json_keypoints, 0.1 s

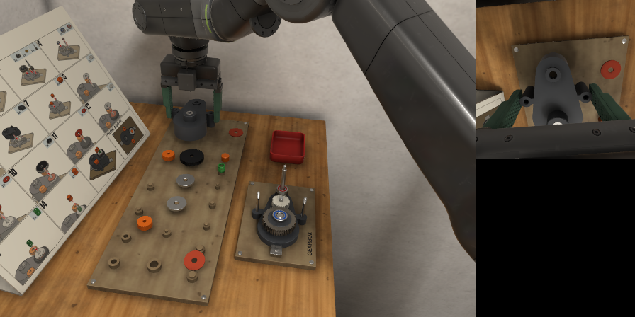R 784 21 49, 0 0 -100, -66 -75 0, 91. Camera 128 360 498, 65 -45 -61, -56 -83 2
{"arm": {"points": [784.1, 21.2, 169.0, 820.8, 63.1, 49.1, 747.2, -20.2, 49.0]}}

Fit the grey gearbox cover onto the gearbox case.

{"arm": {"points": [751.3, 21.2, 204.2, 785.2, 59.8, 84.3, 717.4, -16.9, 84.2]}}
